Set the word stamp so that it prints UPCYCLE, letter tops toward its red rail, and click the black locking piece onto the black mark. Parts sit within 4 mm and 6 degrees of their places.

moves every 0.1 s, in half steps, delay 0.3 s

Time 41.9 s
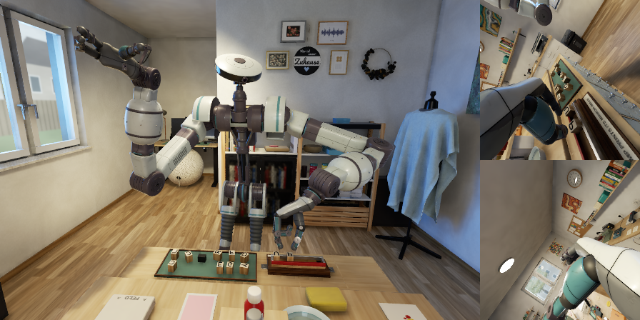C513 R412460429549484414413488452119t521486652i530630654m506630655e396585508 L542617438492589455600506494012t521465653i523419655m509446589e656555530

L366500491498566499500t500501500
L364500493498568499500e367558391
L364500491500568500500e357540390
L365500489500568500500
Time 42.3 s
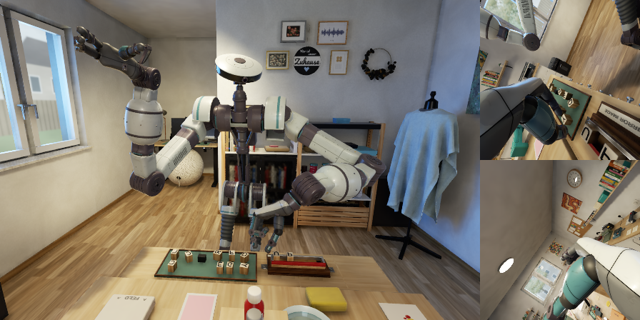C513 R412460429549485414413488452119t521486652i530630654m506630655e396585508 L520617436476589460590505457012t521465653i523419655m509446592e640571514

L363500488500568500500
L363502490500568500500
L363502490498566499500
L366508491498564499500e317472429
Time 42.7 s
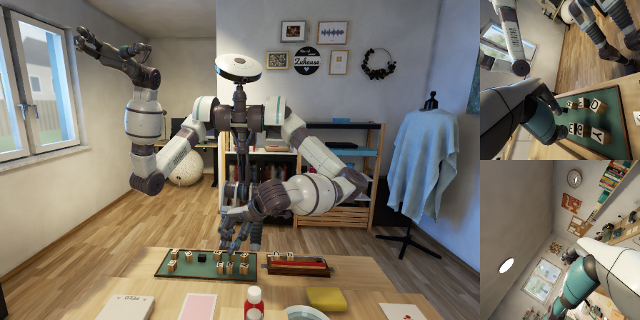C513 R412460429549485414413488452119t521486652i530630654m506630655e396585508 L487618434457588479553505415013t521466653i523418655m509446592e611581491

L375512490499560497500e319462443
L400522491499548497500e344466463
L426528495498536499500e383466478
L459524496498520499500e437470486
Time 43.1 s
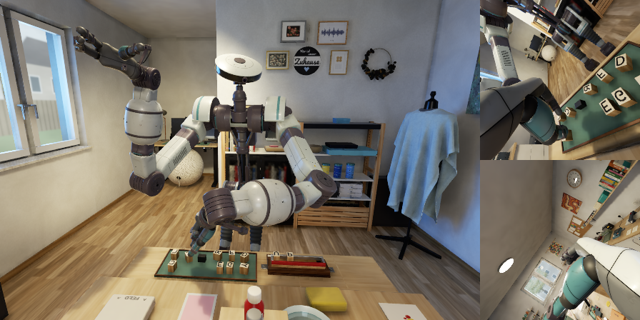C513 R412460429549485414413489452119t521486652i530630654m506630655e396585508 L462618433451587499513506401013t521466653i523418655m509446592e573580473

L484514497498508499500e474478490
L498512499e497492497
hold
hold
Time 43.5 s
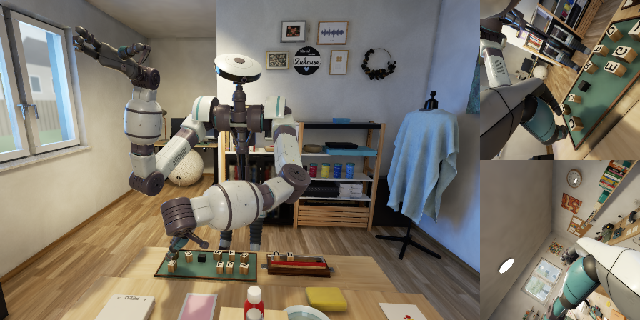C513 R412460429549484414413489452119t521486652i530630654m506630655e396585508 L444623432453587513484506402013t521466653i523418655m509446592e547572467

hold
hold
hold
L501502498t501504500i500497500
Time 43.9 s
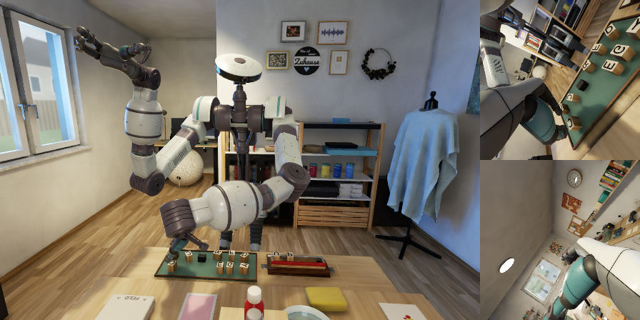C513 R412460429549485414413488452119t521486652i530630654m506630655e396585508 L444624432453587513484505402013t521466653i523418655m509446592e547571466

L501504498
L499506497499498502500i499497500
L499508497t500501500
L499510497
L498510499502500501500
